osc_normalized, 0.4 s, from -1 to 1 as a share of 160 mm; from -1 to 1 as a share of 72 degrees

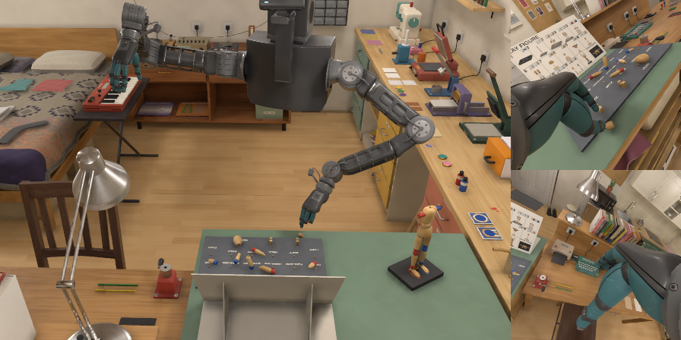R 478 -434 610, 0 0 -100, 100 0 0, 96, tips 15 -12 123, 21 106 124, 4 106 125, -13 107 122. L 367 159 67, 16 -19 -97, -95 22 -20, 10, tips 15 -29 124, 15 -65 126, 6 -43 74, -10 -40 66. Base. Camera 1803 394 1186, -82 -24 -52, -28 96 0

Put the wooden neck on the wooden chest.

[0.000, 0.000, 0.000, 0.000, 0.000, 0.000, -1.00, 0.000, 0.000, 0.000, 0.000, 0.000, 0.000, 0.000, 0.000, 0.000, 0.000, 0.000, 0.000, 0.007, -0.014, -0.052, 0.000, 0.000, 0.000, 0.79, 0.000, 0.000, 0.000, 0.000, 0.000, 0.000, 0.000, 0.000, 0.000, 0.000, 0.000, 0.000, -0.002, 0.000, 0.000]
